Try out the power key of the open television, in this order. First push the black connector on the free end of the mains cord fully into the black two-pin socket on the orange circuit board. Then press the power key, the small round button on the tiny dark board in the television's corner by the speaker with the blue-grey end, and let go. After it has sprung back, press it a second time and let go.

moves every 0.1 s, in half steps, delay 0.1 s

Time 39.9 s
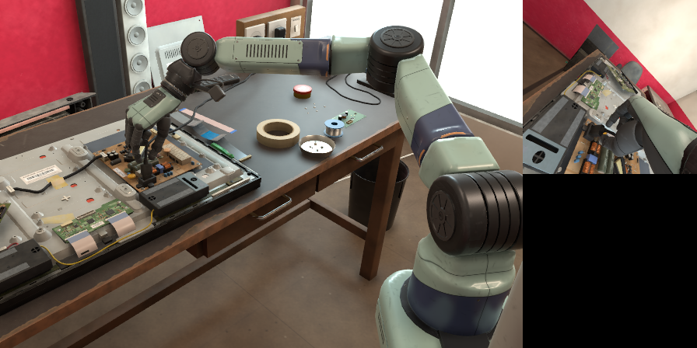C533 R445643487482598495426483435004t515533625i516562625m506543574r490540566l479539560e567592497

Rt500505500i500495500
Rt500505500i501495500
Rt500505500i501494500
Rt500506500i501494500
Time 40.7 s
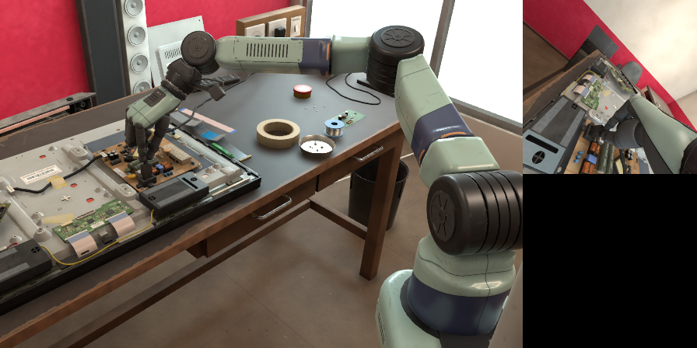C533 R445643487482598495426483435000t515538626i516555627m506544574r490540566l479539559e567591497

Rt506547471i510455469m500500497
Ri510455470m500500497r500500497l501501497
Rt506546472m500500497r500500497
R501502496503500495500m500500497l500500498
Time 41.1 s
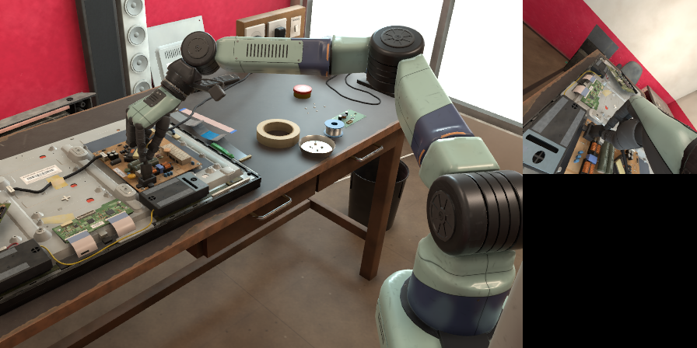C533 R445643487482598495426483435000t515540625i516555627m506544570r490540562l479540556e567592497

R501502489508500491500m500500497r500500497l500500498
R501504483513500486500m500500497l500500498
R502504479516500483500m500500497r500500497l500501498
R502504479516500483500m500500497l500501498
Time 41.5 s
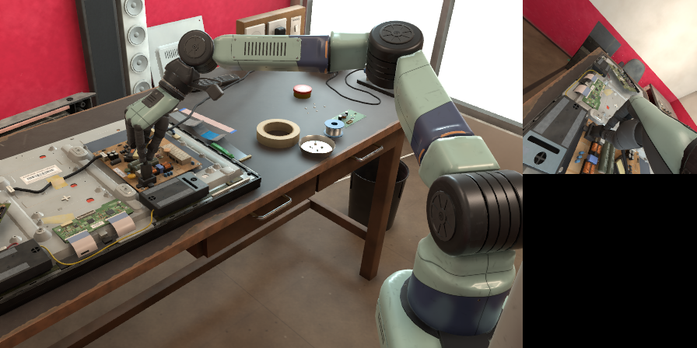C533 R445643486487599500425490435000t515540625i516555627m506544566r491540559l479540553e565587496

R503506480516500483500m500500497r500501498
R500510485m500501498
R499516490m500501498l500501499
R500520494r499501499
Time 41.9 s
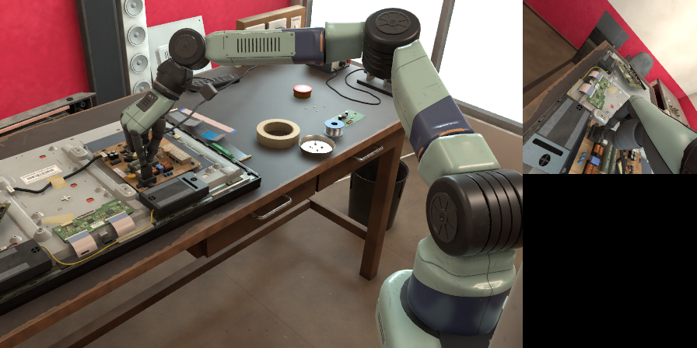C533 R446643484493600506424499435000t516540625i516555627m506545563r491541557l479541552e562582494

R501526496
R501528498r499501499
R502532499r500502499
R502534499
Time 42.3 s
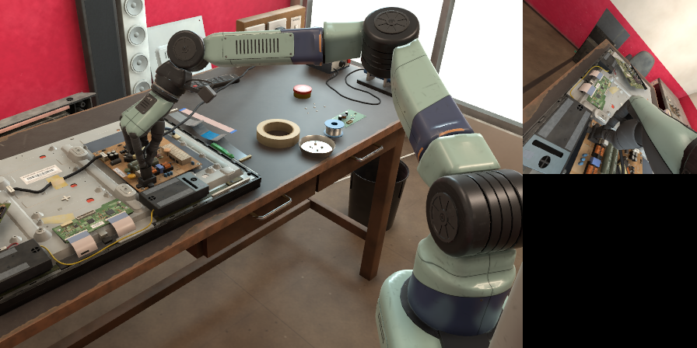C533 R445644484493600506424499435000t516540625i516555627m506545563r490542556l478542551e562582493

R502536499
R504536501t506544474i510455471
R502532499t505543474i510456472
Rt505544474i510455471
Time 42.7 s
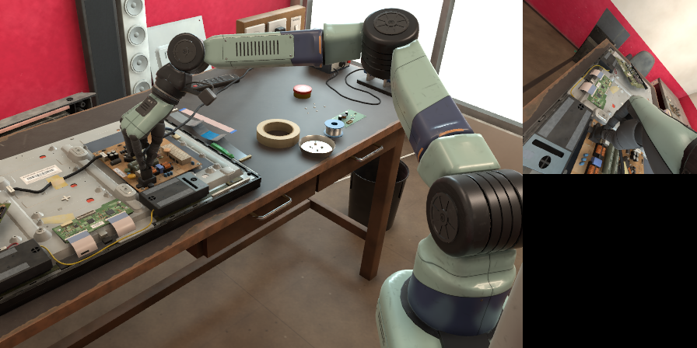C533 R446645484493600506424499435000t516540625i516555627m506545563r490543556l478542551e562583494

Rt506545473i511455470
hold
hold
hold
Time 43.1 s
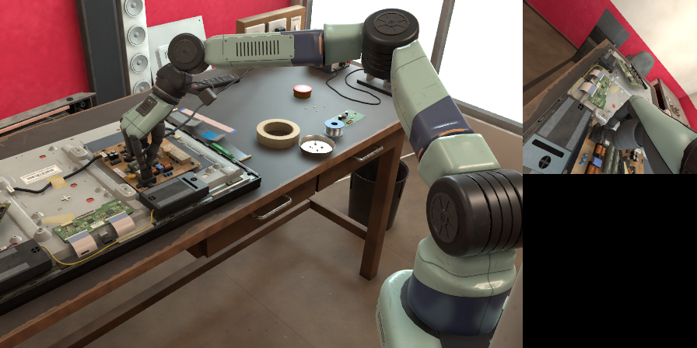C533 R446645484493600506424499435000t516540625i516555627m506545563r490543556l478542551e562583494

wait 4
R502524499
R500516500
R498510501
R496506501t506544473
R498504501t503533483i507466481m500500502r500499502l500500501
Rt501508495i502490494m500499507r500499504l500499503
R498508501t499490499i499508499r500497507l501498507
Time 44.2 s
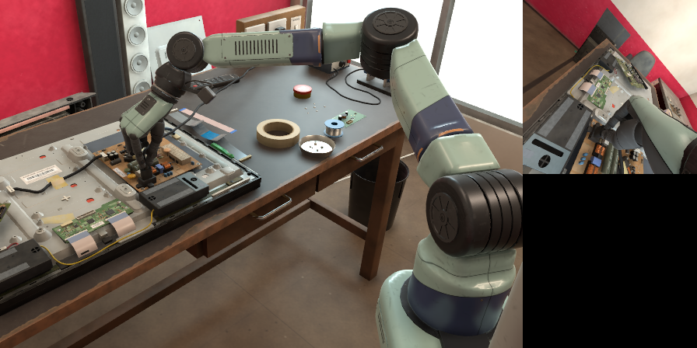C533 R445644484494600506424499435000t516540625i516555627m506545564r490542557l478542552e562582493

Rt499487500i499511499m500499509r500498508e497510503
Rt499486500i499512499
Rt499492500i499507500r500500502l500500502
Rt500499500i500502500r500500501
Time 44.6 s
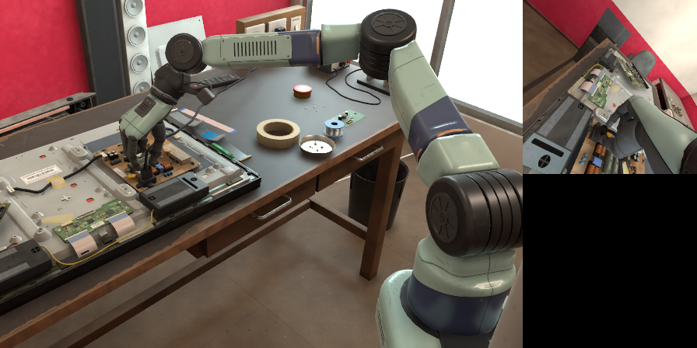C533 R445646484494600506425500434013t515527624i515566625m506543574r490540565l479539558e561583494

Ri500499500
Ri500499500
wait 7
R508494491t500497500i500502500
R518484482
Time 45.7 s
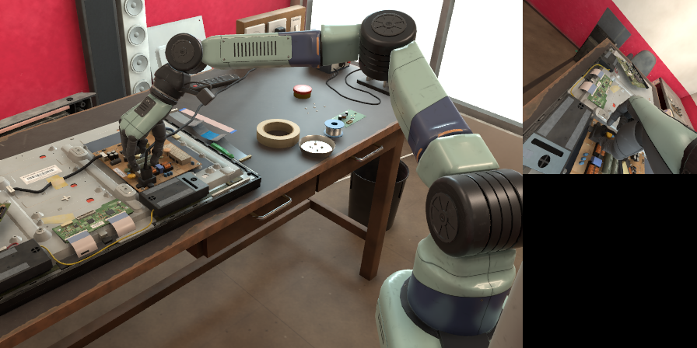C533 R445646484494600507424500434012t515528624i515567625m506543574r490540566l479540559e561584494

R538470466
R558460456499498498500
R589462470497498497500
R613472497494496495500
